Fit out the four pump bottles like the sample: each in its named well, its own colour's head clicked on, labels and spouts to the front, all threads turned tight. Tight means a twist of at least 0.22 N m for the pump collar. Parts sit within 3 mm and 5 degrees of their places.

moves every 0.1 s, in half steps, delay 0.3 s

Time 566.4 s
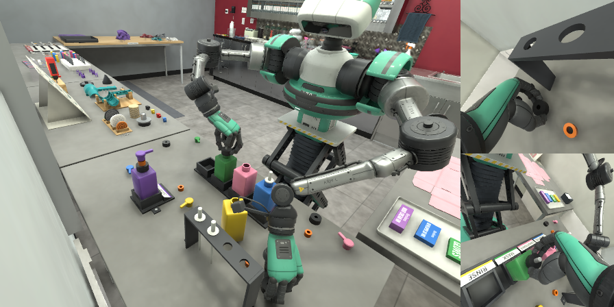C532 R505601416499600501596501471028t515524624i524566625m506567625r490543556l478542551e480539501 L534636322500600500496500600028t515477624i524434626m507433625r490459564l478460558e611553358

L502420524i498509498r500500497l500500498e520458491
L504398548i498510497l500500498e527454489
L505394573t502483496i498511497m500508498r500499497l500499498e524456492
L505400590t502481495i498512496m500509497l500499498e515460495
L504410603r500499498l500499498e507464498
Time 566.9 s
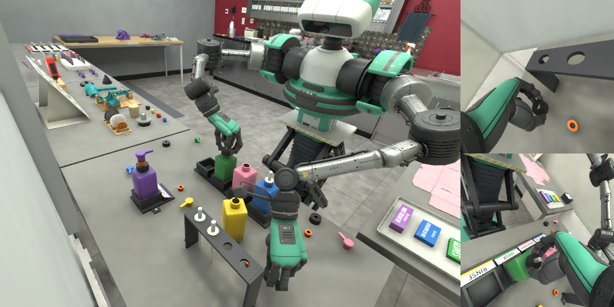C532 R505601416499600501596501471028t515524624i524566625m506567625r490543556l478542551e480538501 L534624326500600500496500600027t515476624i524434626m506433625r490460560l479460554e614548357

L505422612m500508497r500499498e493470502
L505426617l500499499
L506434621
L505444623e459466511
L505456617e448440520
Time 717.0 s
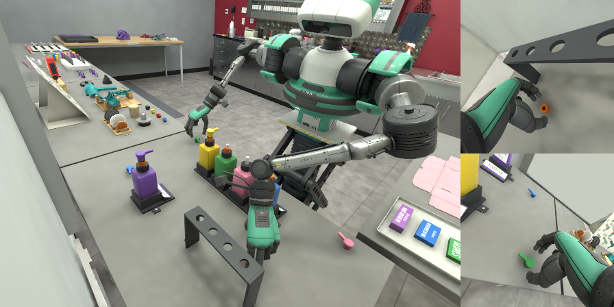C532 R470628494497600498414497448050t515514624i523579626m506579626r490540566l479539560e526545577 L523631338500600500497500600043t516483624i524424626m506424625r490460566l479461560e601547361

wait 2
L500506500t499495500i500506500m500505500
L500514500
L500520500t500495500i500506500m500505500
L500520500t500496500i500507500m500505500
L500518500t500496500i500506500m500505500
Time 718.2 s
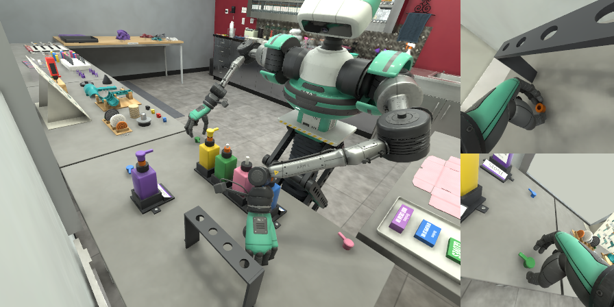C532 R470628494497600498414497448050t515514624i523579626m506579626r490540566l479539560e526545577 L523636338500600500497500600023t515474625i524437626m506435626r490460566l479461560e600550361

Lt500499500i500502499m500506500
Lt500495498i499503498m500502498
Lt501489497i499504498m500502498r500500498l500499498
Lt501485496i499506498m500503497r500500497l501500497
L501494501m500505498l501499497
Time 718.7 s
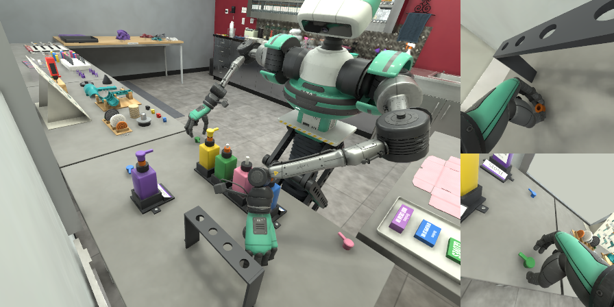C532 R470628494497600498414497448050t515514624i523579626m506579626r490540566l479539560e526545577 L523637338500600500497500600014t515472625i524444626m506441626r490460566l479461560e599551362

L502470504500502500500i498507498m499506498r500500497l501499497e505478494
L500438508500510500500r500500497e521460487
L498410531500540500500t502488497r500500497l500500498e546444477
L497396558501570499500m500506497r500500497l500500498e567438475
L499402574501588499500e577444479
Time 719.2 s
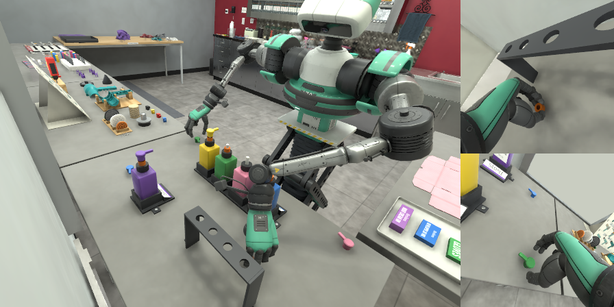C532 R470628493497600498414497448050t515514624i523579626m506579626r490540566l479539560e526545577 L523633338500600500498500600012t515469624i524444626m506440626r490460562l479460556e600549361

L498418578500596500500r500499497l500499498e573456487
L498434581503598500500e569470491
L495440581503600500500e559472495
L495448581503600500500r499499499l500499499e545478499
L495450581500600500500e533480500
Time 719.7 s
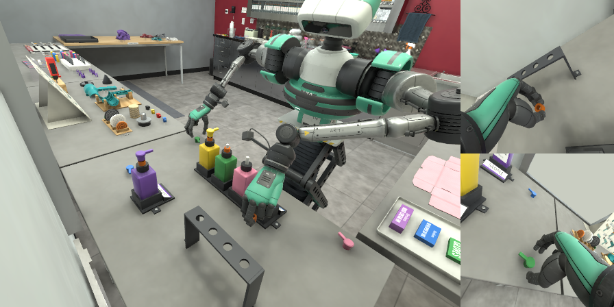C532 R470628494497600498414497448050t515514624i523579626m506579626r490540566l479539560e526545577 L522609354500600500563500578012t515469625i523444626m506441625r490459558l479459553e616535356

L495456581501598501500e516488501
L495458581501598501500m500505498r500499499e500498500
L495464578503600500500e484508499
L495468578503600500500e467516500
L494472577503596500500
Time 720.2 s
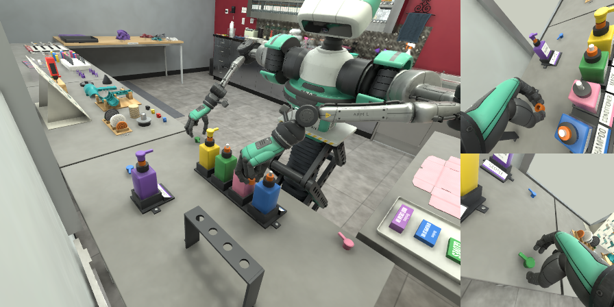C532 R470628494497600498414497448050t515514624i523579626m506579626r490540566l479539560e526545577 L522597374501600500600499508012t515469625i523444626m506441625r490458557l478458551e626529356

L494482574503590500500
L496496557503568500500
L497506535501544501500
L499506516500522500500
L500502506
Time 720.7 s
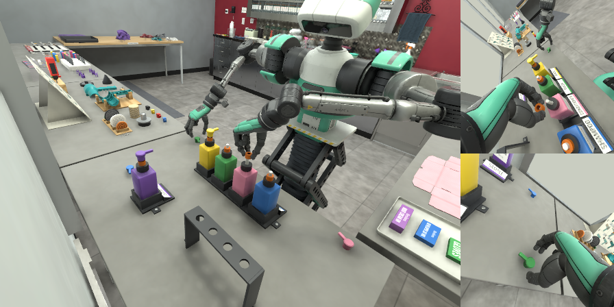C532 R470628494497600498414497448050t515514624i523579626m506579626r490540566l479539560e526545577 L520589396500600500565500424012t515469625i523444626m506440625r490457556l478458551e617533356

hold
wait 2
L501502501503500500500
L503504503506500497500
L504506504505500494500
L504510504505500494500e493498502
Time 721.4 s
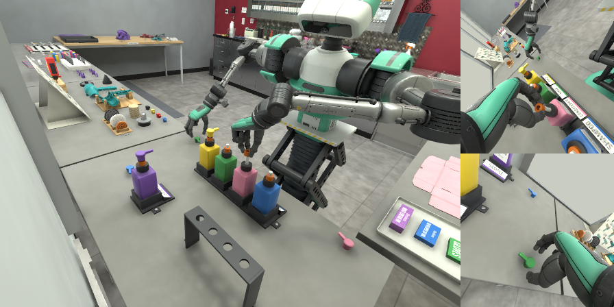C532 R470628494497600498414497448050t515514624i523579626m506579626r490540566l479539560e526545577 L520590399500600500554500416012t515469625i523444626m506440625r490457556l478458551e612536357

L503512503e500498500
L500510500
L501510499
L501512499
L500512500
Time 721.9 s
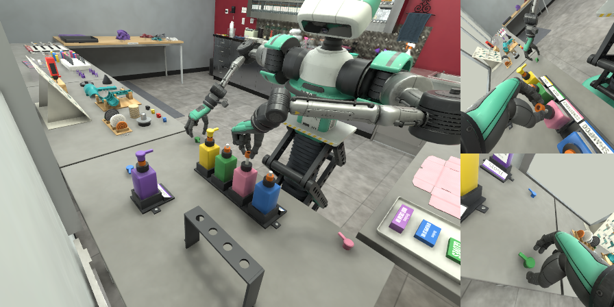C532 R470628494497600498414497448050t515514624i523579626m506579626r490540566l479539560e526545577 L521592400503600505554502416012t515469625i523444626m506440625r490457556l478458551e611536357

L500512500
L500510500
L500510500
L500512500
L500512500
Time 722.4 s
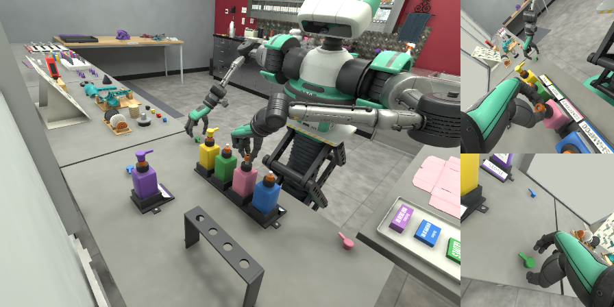C532 R470628494497600498414497448050t515514624i523579626m506579626r490540566l479539560e526545577 L521595400503600505554502416012t515469625i523444626m506440625r490457556l478458551e611538357

L500510500
L500510500
hold
L500502500
hold
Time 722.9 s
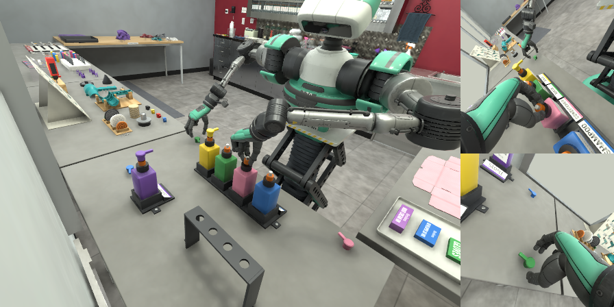C532 R470628494497600498414497448050t515514624i523579626m506579626r490540566l479539560e526545577 L521598400504600505554502416012t515469625i523444626m506440625r490457556l478458551e611539357

hold
R500506500t500505500i500495500m500495500 Lt500493498i500504499m500503499
R499514501 Lt500499500i500501500m500501500
R499518501t500505500i500494500m500495500 Lt500501500i500499500m500499500
R500520503503500500500t500504500i500494500m500495500e483496492 Lt500501500i499498500m500498500
R500516503t500504500i500494500m500495500e483494492 L500498500t500502500i499497500m500498500
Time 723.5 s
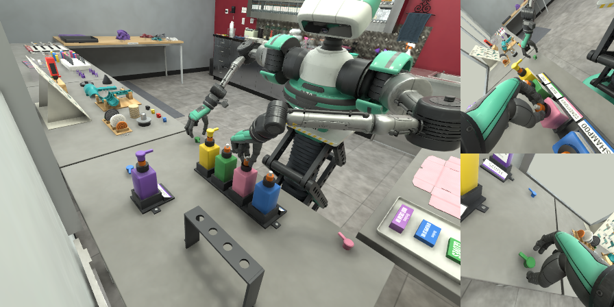C532 R470629494497600498414497448045t515516624i523576626m506577626r490540566l479539560e526545577 L521599400503600505554502416013t515470625i524444626m507440625r490457556l478458551e611540357

R500512500500500500500t500504500i500494500m500495500e486490495 L500494500t500502500i500497500m500497500
R500506500t500504500i500494500m500494500e489490495 L500484500t500507500i500489500m500492500r500502502l500501501
R500504500t500504500i500494500m500494500 L501476501t500507500i500488500m500491500r500502506l501502505
Rt500504500i500493500m500494500 L501472501t500504500i500490499r500500505l500501503
Rt500504500i500493500m500494500 L501472499i500496499r500500503l501501505
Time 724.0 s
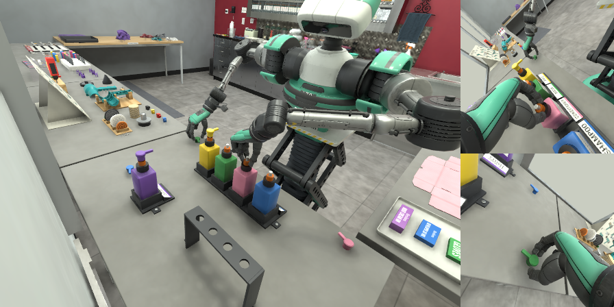C532 R470633494498600499414498448032t515522624i523568626m506569626r490540566l479539560e522544576 L521599400504600505554502416018t515472625i523441626m507438626r490457556l478458551e611540357

Rt500499500i500499499m500494500 L501476499r500500502l500501504
Rt500504499i500496499m500498499 L500482500r500500502
Rt501511498i499495498m500498498r500500498l500500498 Lr500500502
Rt501516496i499493498m500496497r500500497l501500497 Lr500500502l501500501
Rt501512497i499494498m500496498r500500497 L500500500r500500502
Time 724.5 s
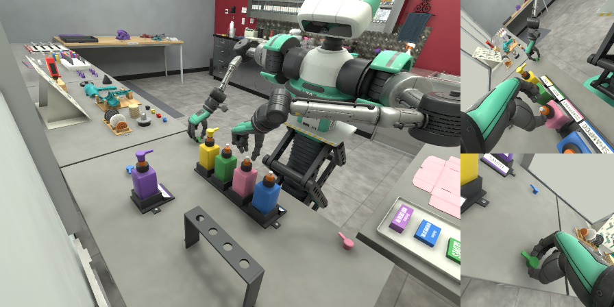C532 R470634494497600499414497448023t515523625i524561626m506561626r490540566l479539560e522543575 L521592400503600505554502416034t515478625i523429625m507429626r490459562l478461558e611537357

Rr500500497l501501497
R500494500r500500497 L503496497500498500500t500501500i500498500m500498500r500501501
R501470499r500500497l500500498 L517482491499492499500t500507500i500492500m500492500r500501501
R501440493500496500500t502511498r500500497l500500498 L539470479497484500500e555478491
R501404476500486500500 L577478457499466501500e606476490
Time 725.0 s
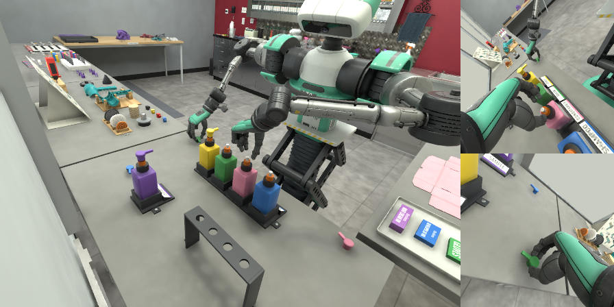C532 R470634494497600499414497448021t515526624i524561626m506562625r490540563l479539556e522543575 L521591400503600505554502416034t515478625i523429625m507429626r490459565l479461559e611537357

R500382459500474500500r500501497l500501498 L610494436499450501500
R502378433503460500500t501512497i498493498m500495498l500501498e483484492 L627512427499444501500
R502388411503448500500t502514497i498492498e451500476 L628526426497442503500
R505402395501436499500t502515496i498491497m500494497r499501499l500501499 L625538426497442500500
R511414386500426497500l500501499 L622544426497444500500
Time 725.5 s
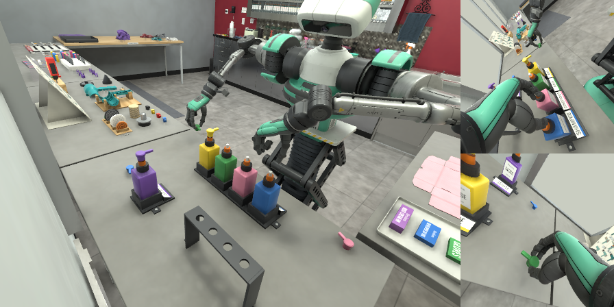C532 R469612488497600499422497438021t515525624i524561626m506562625r490541558l479540553e525538577 L539587389502600503576501435049t514485625i523421625m507421626r490460566l479461559e633533355

R523426379500420497500r500501499 L622556429500444500500
R536436374499416499500r500501499 L621564430500446500500
R550448374499412499500 L614576432499448501500e592516598
R561460377499408499500e410498380 L607586436499452501500e566510590
R576470382499408499500e423494369 L589598446499458501500e541506561
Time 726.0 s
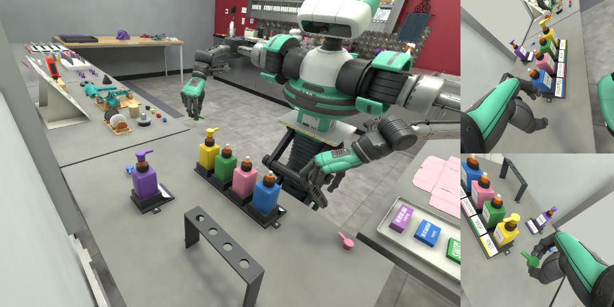C532 R473589458499600499475499403021t515526624i524561626m507561625r490542556l478542551e506539565 L572599369498600502598502482049t514485625i523421625m507421626r490460566l479461559e676541372

R586482389499408499500e438496362 L570600458499468499500e518496531
R593502401499414499500e454506363 L543586475499482499500e503500500
R589518414496424499500e472512372 L519560488500492500500
R566530441496448499500 L506530497
R537532472497472500500
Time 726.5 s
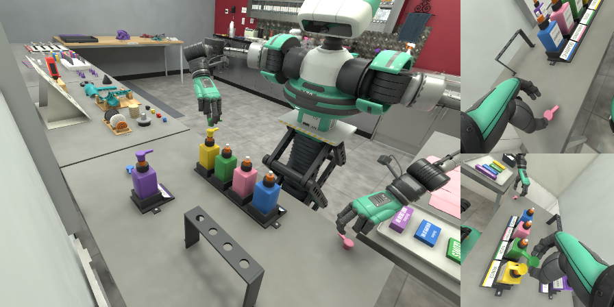C532 R492580427502600500555499416021t515526624i524561626m507561625r490542556l478542551e483539533 L596623355497600500598503520049t514485625i523421625m507421626r490460566l479461559e691543391

R515524492500490500500
hold
R499500501
hold
hold
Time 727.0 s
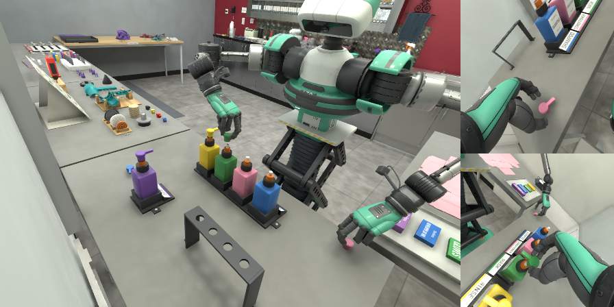C532 R505587416503600499579498439021t515526624i524561626m507561625r490542556l478542551e479542512 L597629355497600500598503521049t514485625i523421625m507421626r490460566l479461559e691543390

hold
R501504499501500499500
R503508497503500497500
R504510496504502498500m499495498r500501500
R501508496504502498500
R501508499
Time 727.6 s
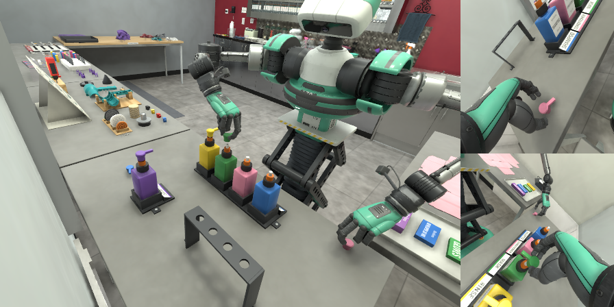C532 R505587416503600499579497439021t515526624i524561626m507561625r490542556l478542551e479543512 L597629354497600500598503521049t514485625i523421625m507421626r490460566l479461559e691543390

R501510499
R500508500
R500506500
hold
hold
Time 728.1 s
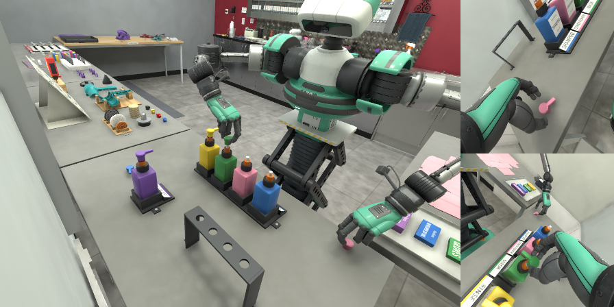C532 R505590415504600502579498438021t515526624i524561626m506561625r490543556l478542551e479543510 L597629354497600500598503521049t514485625i523421625m507421626r490460566l479461559e691543390

hold
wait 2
R500504500t502523493i498488496m500492497
R500508500t503528490i498485494m500489496
R500510500t503529490
R500512500i497484494m500488495
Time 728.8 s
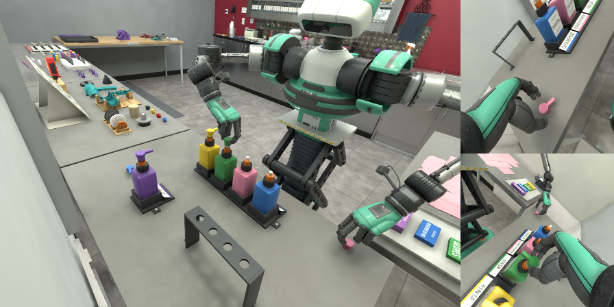C532 R505590415504600502579498438021t515526624i524561626m506561625r490543556l478542551e479544510 L597629354497600500598503521049t514485625i523421625m507421626r490460566l479461559e691543390

R500512500
R499514501
hold
R500512500
hold
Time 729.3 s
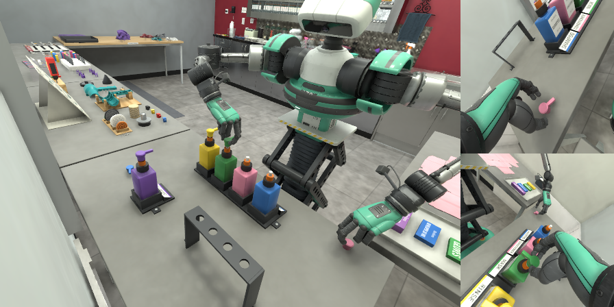C532 R505591415504600502579498438019t515527624i524561625m507561625r490543556l478542551e479544510 L597629355497600500598503521049t514485625i523421625m507421626r490460566l479461559e690543390

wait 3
R499514501t504533487i497482493m499486494
R499518501t505536485i497481492m498485493
R499520501
R499522501m499484493
R499522501m500484492
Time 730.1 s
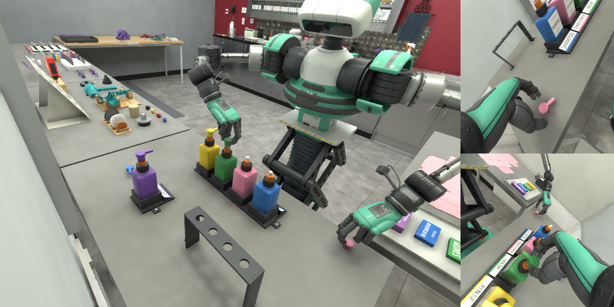C532 R505591415504600501579498438019t515527624i524561625m507561625r490543556l478542551e479544510 L597629355497600500598503521049t514485625i523421625m507421626r490460566l479461559e690543390

R499524501
hold
hold
R497524500t505538483i495479491m501483492
R499528501t505541480i495477490m501482491
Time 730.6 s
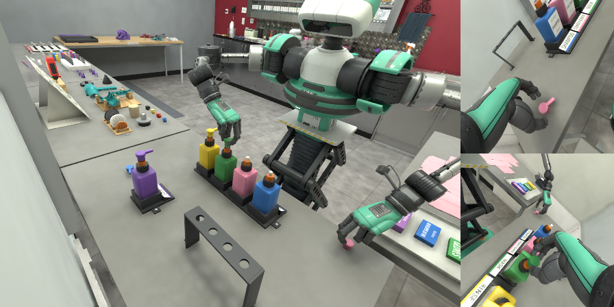C532 R505592415504600501579498438018t515528624i525560625m504560624r490543556l478542551e479545510 L598629355497600500598503521049t514485625i523421625m507421626r490460566l479461559e690543390

R499530501
R499530501
Ri489483493
R501520501i489482492 L499500499
Ri490480491
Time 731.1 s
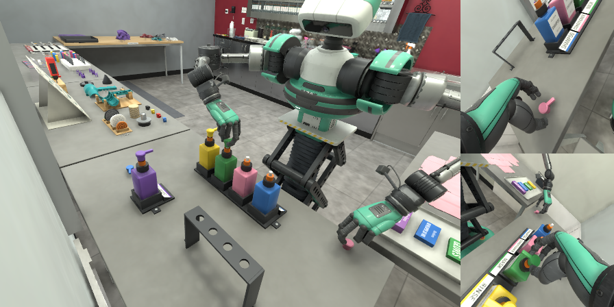C532 R505593416504600501578498438014t514529623i531557624m502559623r490543556l478542551e479545511 L597629355497600500598503521049t514485625i523421625m507421626r490460566l479461559e690543389

hold
Rt507534485m505483492
R501510496t506529489i496479492m505485494
R503500494t506525491i498481493m504485493
R503496494501500499500t505523492i498482493m501486493
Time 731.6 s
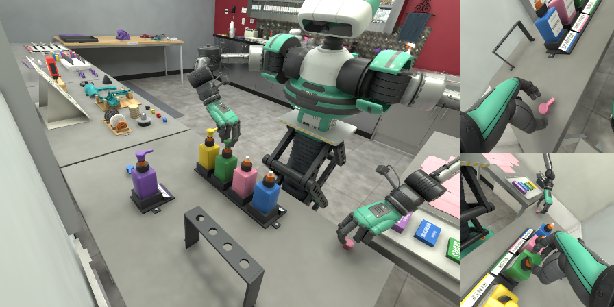C532 R505594416504600501579498438015t512532622i524562626m500561624r490543556l478542551e480545511 L597629355497600500598503521049t514485625i523421625m507421626r490460566l479461559e690543389

R503494494t504522493i497484494m501487494
Rt503517495i496486495m501489495r500500499
Rt502512497i496489496m501491496
Rm501492496
Ri497490497
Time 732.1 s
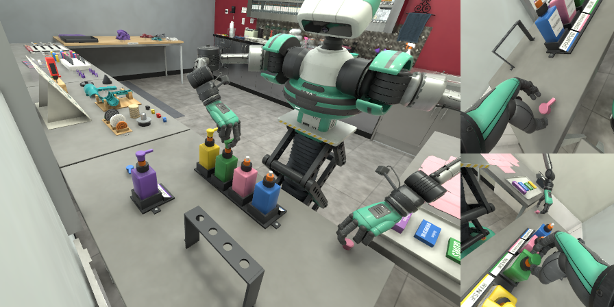C532 R505593415504600503579498438017t514530623i526562626m505563626r490543556l478542551e479545510 L597629354497600500598503521049t514485625i523421625m507421626r490460566l479461559e691543389

Rm501492497
Rt502513497m501493497
hold
Rt502512497
hold
Rt502515496i497488496m500491496
R497504503t502518495i497486496m500490496
R496508504t502519494m500490495
R497510506
R499512504t502520493i496486495m500489495
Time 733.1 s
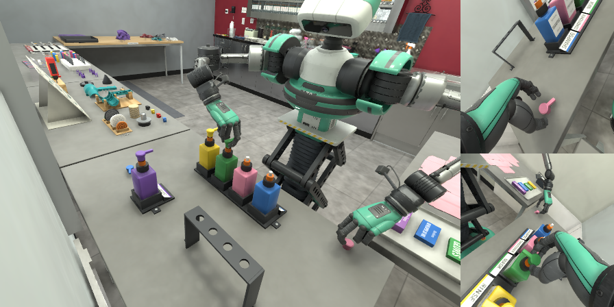C532 R505593415504600502579498438018t515529623i525563626m506562626r490543556l478542551e479545510 L597629354497600500598503521049t514485625i523421625m507421626r490460566l479461559e690543389

R499514501t503523492i496485495m500488495e499498501
R500516500t504526491i495483494m500487494
Rt504527490m499486494
hold
Rm500487494
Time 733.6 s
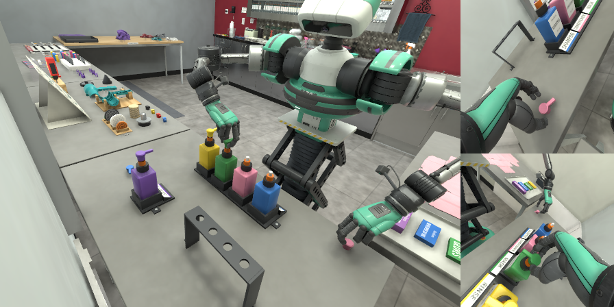C532 R504594416504600502579498438017t515530623i526562626m506562625r490543556l478542551e479545511 L597629355497600500598503521049t514485625i523421625m507421626r490460566l479461559e690543390

hold
hold
R500514500506500505500
R501514499510500510500
R504514498513500512500
R501514499513500512500
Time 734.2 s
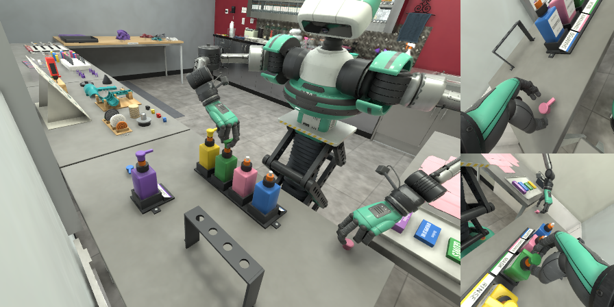C532 R504594416504600502579498438017t514530623i525562626m506561625r490543556l478542551e479545511 L597629355497600500598503521049t514485625i523421625m507421626r490460566l479461559e691544390

R500514500510500507500
hold
Rm500488496
hold
hold
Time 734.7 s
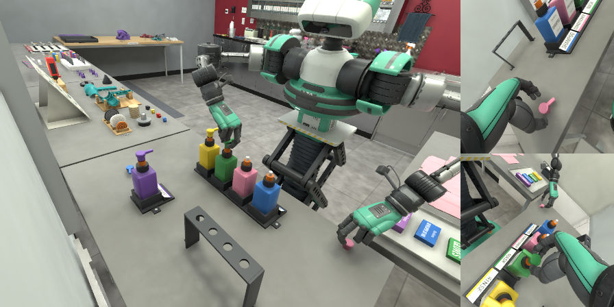C532 R505594415496599510578510439017t515530623i525562626m506561625r490543556l478542551e479542506 L597629354497600500598503521049t514485625i523421625m507421626r490460566l479461559e691544390

R500508503t503525491i497485495m500489496
R500502503t503523492i497486495m500490496
R499500501t503522492m500491496
R499498501t502521493i497487496
Rm499492497
Rt502513496i497491497m500495498
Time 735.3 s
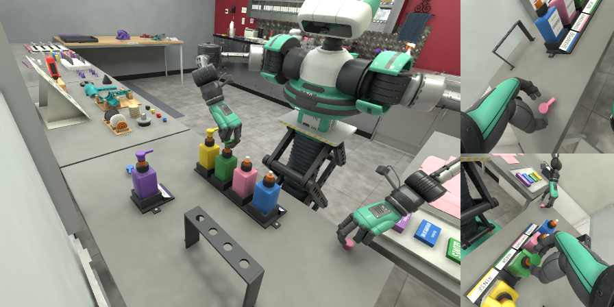C532 R505594416496599511578510438017t515530623i525562626m506561625r490543556l478542551e479542506 L597629354497600500598503521049t514485625i523421625m507421626r490460566l479461559e691544390

hold
Rt502514496
Ri498490497
hold
hold
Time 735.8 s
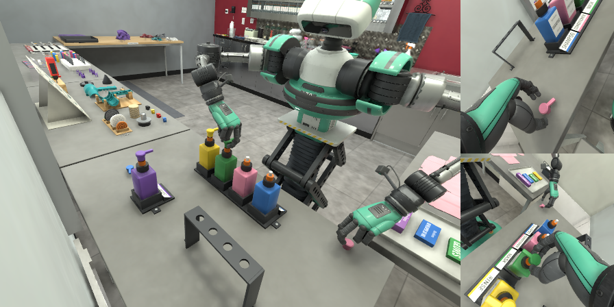C532 R504594416496599511578510439018t515529623i525563627m506562625r490543556l478542551e479542506 L597629354497600500598503521049t514485625i523421625m507421626r490460566l479461559e691544390

hold
R500500500500506500500
R500500500500512500500
R501500501500514500500
R501500501500512500500
